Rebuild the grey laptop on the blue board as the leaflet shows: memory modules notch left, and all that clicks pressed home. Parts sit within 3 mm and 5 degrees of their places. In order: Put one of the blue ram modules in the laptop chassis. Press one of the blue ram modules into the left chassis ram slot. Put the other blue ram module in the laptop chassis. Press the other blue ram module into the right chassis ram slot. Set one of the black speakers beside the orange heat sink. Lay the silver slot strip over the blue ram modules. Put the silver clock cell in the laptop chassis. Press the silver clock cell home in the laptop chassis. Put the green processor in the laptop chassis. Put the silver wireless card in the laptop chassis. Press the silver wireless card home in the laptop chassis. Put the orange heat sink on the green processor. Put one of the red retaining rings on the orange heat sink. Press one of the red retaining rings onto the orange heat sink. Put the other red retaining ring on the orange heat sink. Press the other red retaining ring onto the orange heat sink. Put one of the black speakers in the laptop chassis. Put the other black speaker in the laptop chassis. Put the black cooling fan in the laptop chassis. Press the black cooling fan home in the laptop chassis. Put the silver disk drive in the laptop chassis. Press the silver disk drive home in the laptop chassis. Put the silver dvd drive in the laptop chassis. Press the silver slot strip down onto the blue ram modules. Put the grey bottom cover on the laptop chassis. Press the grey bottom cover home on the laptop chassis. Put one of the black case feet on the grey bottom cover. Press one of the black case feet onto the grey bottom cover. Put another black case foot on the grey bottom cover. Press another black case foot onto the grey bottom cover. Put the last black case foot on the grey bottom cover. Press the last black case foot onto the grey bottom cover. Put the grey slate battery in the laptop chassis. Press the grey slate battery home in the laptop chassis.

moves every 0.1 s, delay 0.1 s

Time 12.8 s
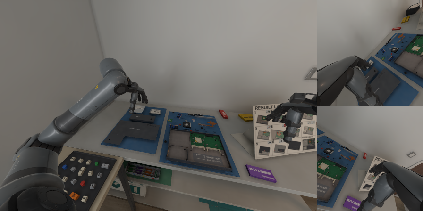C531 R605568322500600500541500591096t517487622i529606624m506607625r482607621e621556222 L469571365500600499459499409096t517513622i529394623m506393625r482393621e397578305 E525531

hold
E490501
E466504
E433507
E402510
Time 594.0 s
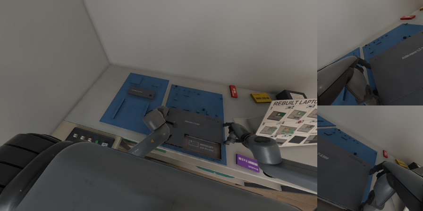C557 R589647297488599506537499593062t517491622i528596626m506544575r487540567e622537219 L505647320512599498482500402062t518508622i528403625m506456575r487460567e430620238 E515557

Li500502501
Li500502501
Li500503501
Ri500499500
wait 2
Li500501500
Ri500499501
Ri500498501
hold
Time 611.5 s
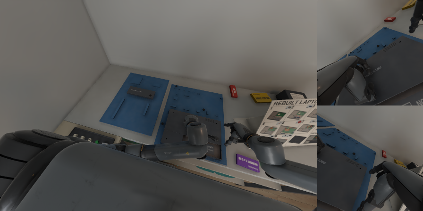C557 R591645296489599506537499593069t517487622i529601625m506544575r487540567e622535217 L541651307500600499482499402012t517473607i526435609m506456575r487460567e451621265 E515557

L500508499
L500510499
L499513499500500501500
L499516499t500500501
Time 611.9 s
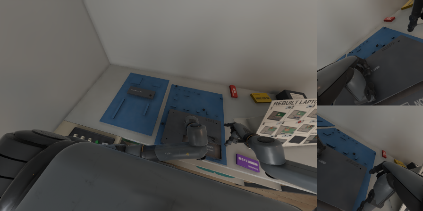C557 R591645296489599506537498593069t517487622i529601625m506544575r487540567e622535217 L542653307501600499482499402012t517473607i526435608m506456575r487460567e451621265 E515557

L499518499i500500501
R501501502 L499518499t500498501i500502500
Lt501495500i500506499m500500497r500500497
L499518500t501490498i499510497
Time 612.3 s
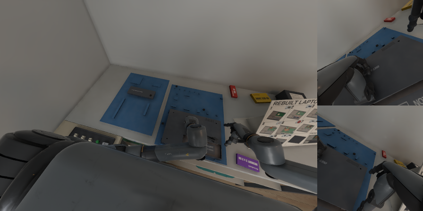C557 R591645296489599506537498593069t517487622i529601625m506544575r487540567e623536218 L543653308501600500482500402011t517472605i526434607m506456575r487460567e451621265 E515557

Lt502488497i499512496m500500497r500500497
Lt502490499i499508498m500500497r500500497
Lt502496502i500502501m500500497r500500497
Lt500502504i500498503m500500497
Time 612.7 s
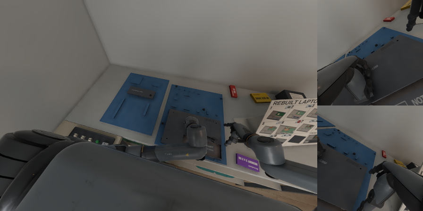C557 R591645296489599506537498593069t517487622i529601625m506544575r487540567e622536218 L543654308501600500482500402000t517464602i525443603m506456571r487460563e451621265 E515557

Lt500504504i500496504m500500497r500500497
Lt500505504m500500497
Lt500507504i500495504m500500497r500499497
Li501494504m500499498r500499499
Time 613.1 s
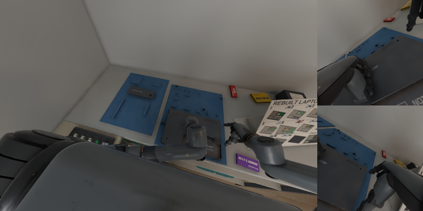C557 R591645296489599506537498593069t517487622i529601625m506544575r487540567e623536217 L543654308501600500482501402000t518463602i525443604m506456567r487460560e451621265 E515557

Lt500508505m500499500r500499500
Li501493505m500500502r500500502
Lm500501503r500500503
L498511500t500508505i501492505m500501503
L497506500t500510505i501491505m500500504r500501504
L498500500i501490505m500500506r500501505
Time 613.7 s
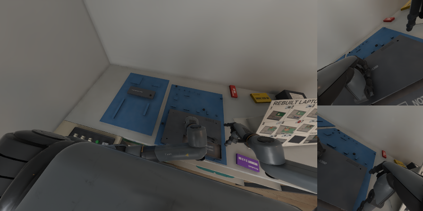C557 R591645296489599506537498593069t517487622i529601625m506544575r487540567e622535217 L543654307501600500482500402000t518464603i525443604m506456568r487459561e451621265 E515557

L498494500t499509504m500500506r500501505e501499503
L498489500t499507503i501493503
L499487501t499503501i500497501
L500491500t500501500i500499500
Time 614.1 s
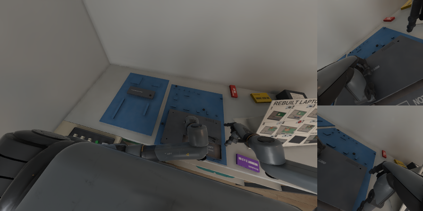C557 R591645296489599506537499593069t517487622i529601625m506544575r487540567e622535216 L542651307499600499482499402013t517474607i526433609m506456575r487460566e451621265 E515557

L500496500i500501500
hold
hold
hold
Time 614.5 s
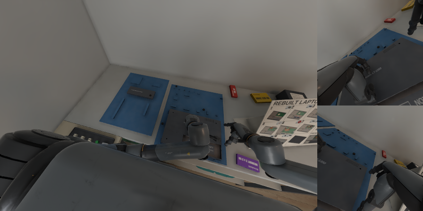C557 R591645296489599506537499593069t517487622i529601625m506544575r487540567e622535217 L542649307499600499482499402014t517475607i526433609m506456575r487460567e451621265 E515557

hold
hold
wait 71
L495498506499501500500t500503500i500497500
L489497513498501500500t500509501i501491500
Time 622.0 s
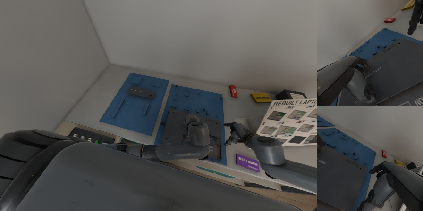C557 R591645296489599506537499593069t517487622i529601625m506544575r487540567e622535217 L541649307499600499482499402014t517475607i526433609m506456575r487460567e451621265 E515557

L485497518497502501500t500514505i501486505
L484497520496502501500t499516512i501483512e487497516
L483496521496502501500t500516514i501487514e484494524
L483496521497502501500t500510511e483493524
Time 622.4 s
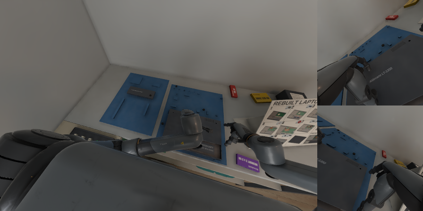C557 R591645296489599506537499593069t517487622i529601625m506544575r487540567e622535217 L535647315498600494479494402038t517490616i527416618m506456575r487460567e447620269 E515557

L484496520497502501500i500496504e486495517
L484496520496502501500e489497511
L483495520496502501500
L483495520497502501500t500501500
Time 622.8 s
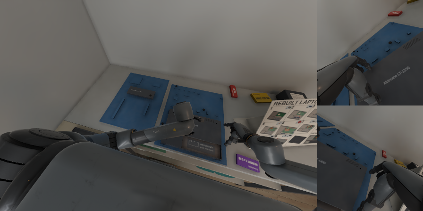C557 R591645296489599506537499593069t517487622i529601625m506544575r487540567e622535217 L527646324497599488476488404048t517497624i528410625m506456575r487460567e441618277 E515557

L484496520497502501500
L485498519497502501500
L488502514498501501500
L493505508
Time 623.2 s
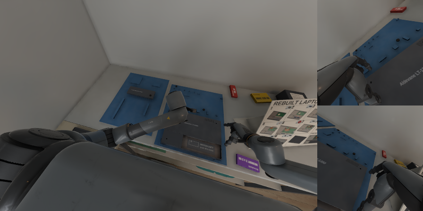C557 R591645296489599506537499593069t517487622i529601625m506544575r487540567e622535217 L521644332495599484474483405049t517498624i528409625m506456575r487460567e438616280 E515557

L497504503499500500500
hold
hold
hold
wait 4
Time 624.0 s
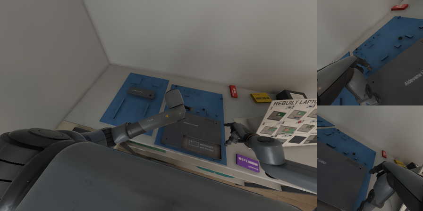C557 R591645296489599506537499593069t517487622i529601625m506544575r487540567e622535217 L519646333495598483474482405049t517498624i528409625m506456575r487460567e437616280 E515557

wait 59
L500504499
L500507498
L499508498
L498507497
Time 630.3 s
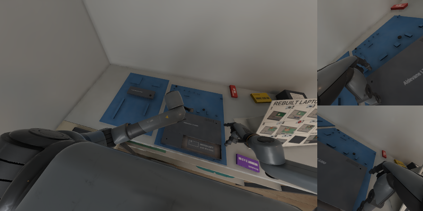C557 R591645296489599506537499593069t517487622i529601625m506544575r487540567e622535217 L519648333495598483474482405049t517498624i528409625m506456575r487460567e436616280 E515557

L498504497
L499501497
L499500496
L499500496
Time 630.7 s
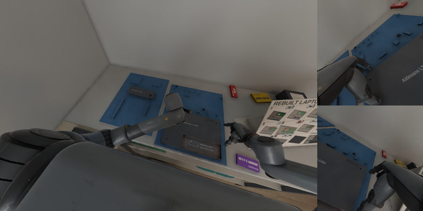C557 R591645296489599506537499593069t517487622i529601625m506544575r487540567e622535217 L519649331495598483474482405049t517498624i528409625m506456575r487460567e435617278 E515557

L499500496
L499500496
hold
hold
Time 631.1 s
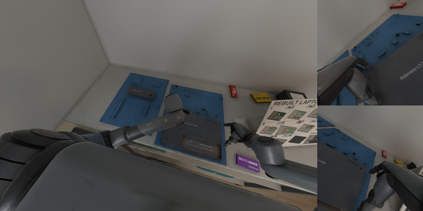C557 R591645296489599506537499593069t517487622i529601625m506544575r487540567e622535217 L518649330495598483474482405050t517498624i528408624m506456575r487460567e435617277 E515557

Li500502501
Li500503501
hold
hold
Li500504501
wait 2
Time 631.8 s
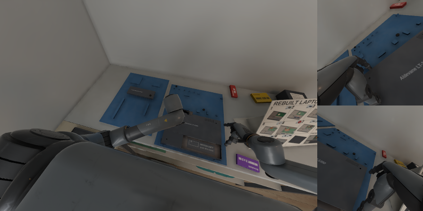C557 R591645296489599506537499593069t517487622i529601625m506544575r487540567e622535217 L518649330495598483474482405050t517498624i528408625m506456575r487460567e435617277 E515557

Li500504500
hold
Li500505500
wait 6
Li499505500
hold
hold
hold
hold
hold
Li499505500
hold
hold
Li499506500
hold
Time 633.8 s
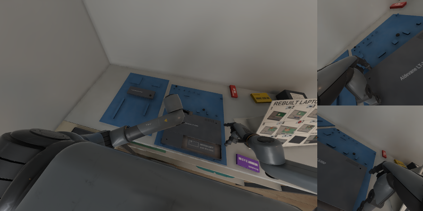C557 R591645296489599506537499593069t517487622i529601625m506544575r487540567e622535216 L518649330495598483474482405049t517498624i528409625m506456575r487460567e435617277 E515557

hold
hold
Li499506501
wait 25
L500498502
L501496505500501500500
L502490503
L504485498501500500500t500498499i500499500
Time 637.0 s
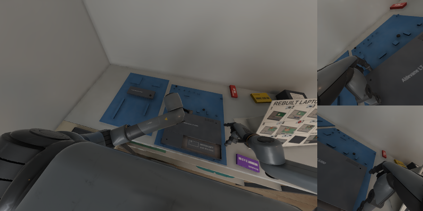C557 R591645296489599506537499593069t517487622i529601625m506544575r487540567e622535217 L519648331494598483473482405047t517498624i527414625m506456575r487460567e435617278 E515557

L508489492502500499500t500495495i500496500
L513497487503500499500t500489487
L515501484503500499500t500489485
L515502484503500499500t500490488i500498499e505501498
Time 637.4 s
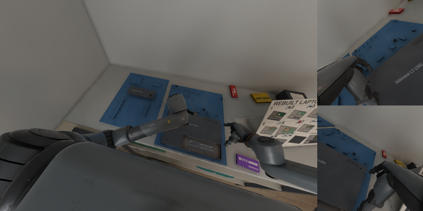C557 R591645296489599506537499593069t517487622i529601625m506544575r487540567e622535217 L523644327496599486473485405040t517490616i527411625m506456575r487460567e438617278 E515557

L514502485503500499500t500490494
L514502485503500499500t500490499
L515503484503500499500t501495499i500505500
L515503484503500499500t501491498i498521498m500500498r500500498
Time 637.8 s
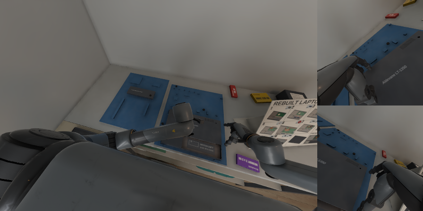C557 R591645296489599506537499593069t517487622i529601625m506544575r487540567e622535217 L530646320497600491473490404029t517478608i528410625m506456575r487460567e440618276 E515557

L515502484503500499500t500499500i500505494m500500499r500499500e505499503
L514502484503500499500i500505486m500499500r500500501e504496510
L514503485503500499500t499501501i500500486m500500501r500500501e506498506
L514503485503500499500i500506490e508500500
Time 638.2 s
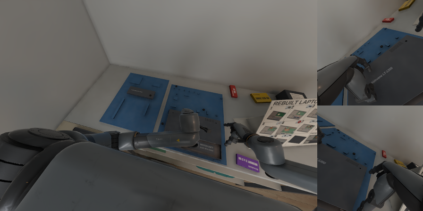C557 R591645296489599506537499593069t517487622i529601625m506544575r487540567e622535217 L536647314498600496473496404020t517475608i527421615m506456574r487460567e443618278 E515557

L513502486503500499500t500499500i499509497
L511501488502500499500t500499500i499506499
L506501493i499505500
Li499505500
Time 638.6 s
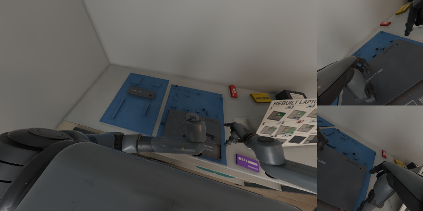C557 R591645296489599506537499593069t517487622i529601625m506544575r487540567e622535217 L542647308499600500473500404015t517474608i526430609m506456575r487460567e447618277 E515557

hold
Lt501499499i500504499
Lt502487495i499513493m500500497r500500498
Lt500500499i500502499m500500499r500499500
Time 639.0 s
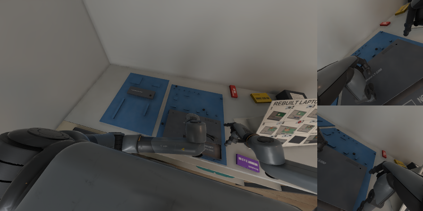C557 R591645296489599506537499593069t517487622i529601625m506544575r487540567e622535217 L542648308500600499473499404011t517473607i526435609m506456575r487460567e447618277 E515557

Lt500493498i499507498m500500498r500500498
Lt499506503i501493504m500500502r500500501
hold
hold
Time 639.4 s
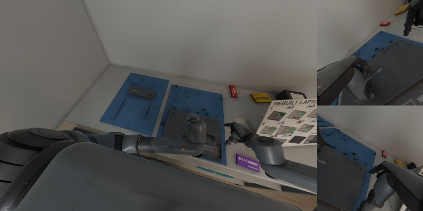C557 R591645296489599506537499593069t517487622i529601625m506544575r487540567e622535217 L542648308500600499473499404005t518469606i525439608m506456574r487460566e447618277 E515557

hold
Lt500501500
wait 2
L500506500
L500512500
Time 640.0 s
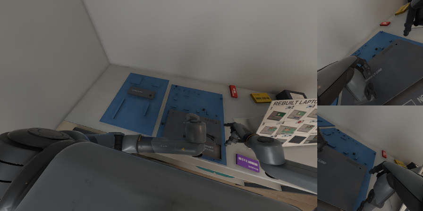C557 R591645296489599506537499593069t517487622i529601625m506544575r487540567e622535217 L542648308500600499473499404011t517473608i526435609m506456575r487460566e447618277 E515557

L500514500
L500513500
L500511499
L499513499
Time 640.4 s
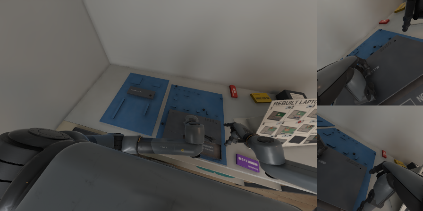C557 R591645296489599506537499593069t517487622i529601625m506544575r487540567e622535217 L542653308500600500473500404011t517473607i526435609m506456575r487460566e446618276 E515557

L499517499t500501501
L499520499
Li500500501
Lt501497501i500503500m500500498r500500499
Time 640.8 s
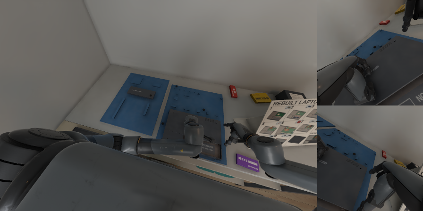C557 R591645296489599506537498593069t517487622i529601625m506544575r487540567e623536218 L543654309502600500473501404011t517472605i526434607m506456575r487460566e447618276 E515557

Lt501492499i499508498m500500497r500500497
L499519500t502487498i499513496
Lt503486498i499513496m500500497r500500497
Lt502491500i499507499m500500497r500500497
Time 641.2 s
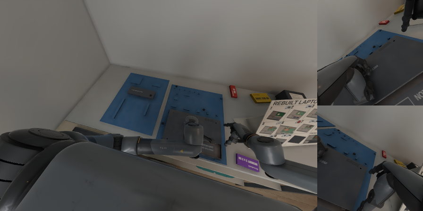C557 R591645296489599506537498593069t517487622i529601625m506544575r487540567e623536218 L543654308502600500473500404005t516469603i525439605m506456573r487460564e446619276 E515557

Lt501499503i500501502m500500497
L498513501t500504504i500497503m500500497r500500497
L498506501t500506505i500495504m500500497r500500497
L498499501t500507505i501494504m500500497
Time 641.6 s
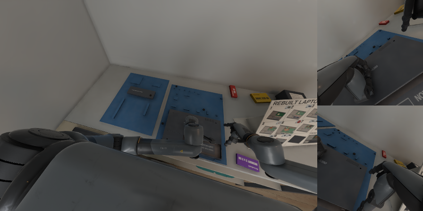C557 R591645296489599506537498593069t517487622i529601625m506544575r487540567e623536218 L543654308502600500473501404000t518462602i525443604m506456569r487460561e446618276 E515557

L499492501t499508504m500500497r500499498
L499486501t499507502i500495502m500500499r500499500e502498505
L500483501t499504501i500498501m500500506r500500507
L500488500t500504501i500497501m500500506r500500507
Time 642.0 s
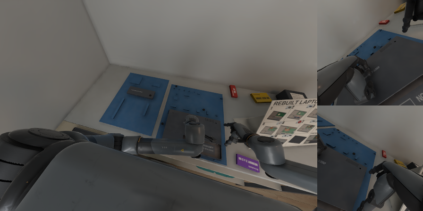C557 R591645296489599506537499593069t517487622i529601625m506544575r487540567e622535216 L542651308500600499473499404006t517469607i525437608m506456566r487459558e446618276 E515557

Lm500500506r500500506
L500499500m500500505r500500503
Lm500500503
hold
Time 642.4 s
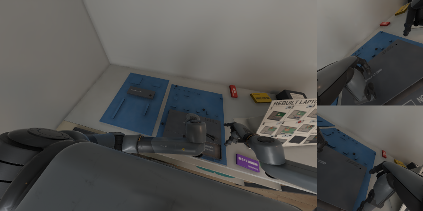C557 R591645296489599506537499593069t517487622i529601625m506544575r487540567e622535217 L542647308500600499473499404011t517473608i526435609m506456573r487459566e447618276 E515557

hold
hold
hold
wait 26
L492500502
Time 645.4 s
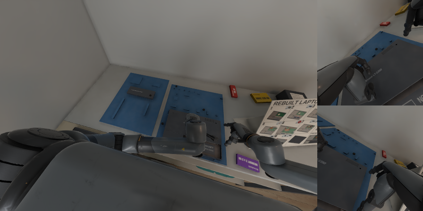C557 R591645296489599506537499593069t517487622i529601625m506544575r487540567e622535217 L542648308500600499473499404011t517473608i526435609m506456575r487459567e447618276 E515557

L483500504501500500500
L473500506501499499500
L464499508501499499500
L457499509501499499500e458496496
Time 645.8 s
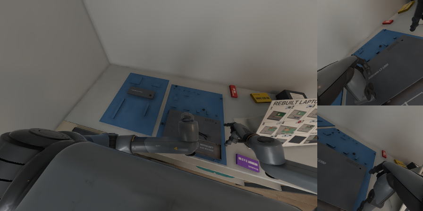C557 R591645296489599506537499593069t517487622i529601625m506544575r487540567e622535217 L533648310500600500474500404011t517473608i526435609m506456575r487459567e440618276 E515557

L453499510502498499500e454493495
L453500510e454490492
L454500510501498500500e455487491
L458502509501498500500
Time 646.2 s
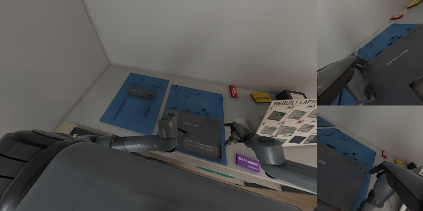C557 R591645296489599506537499593069t517487622i529601625m506544575r487540567e622535217 L513647315502600503475503403011t517473608i526435609m506456575r487459567e421615273 E515557

L464506507
L478510505501499500500
L491512502
L498509501
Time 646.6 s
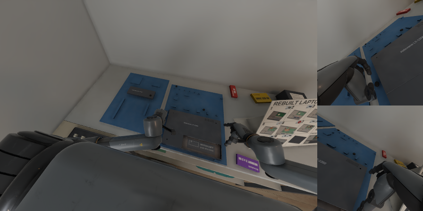C557 R591645296489599506537499593069t517487622i529601625m506544575r487540567e622535217 L500650317502600504477505403011t517473608i526435609m506456575r487459567e406610268 E515557

L500503500500500500500
hold
L500500500
hold
hold
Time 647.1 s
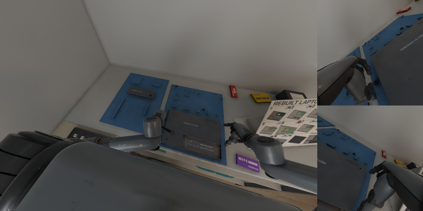C557 R591645296489599506537499593069t517487622i529601625m506544575r487540567e622535217 L499652317502600504477505403011t517473608i526435609m506456575r487459567e406610268 E515557

hold
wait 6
L500505500
L500509501
L500511501
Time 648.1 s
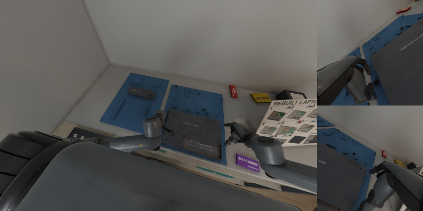C557 R591645296489599506537499593069t517487622i529601625m506544575r487540567e622535217 L500653317502600504477505403011t517473608i526435609m506456575r487459567e406610268 E515557

L500511500
L500511500
L500510500
L500508500e498499502
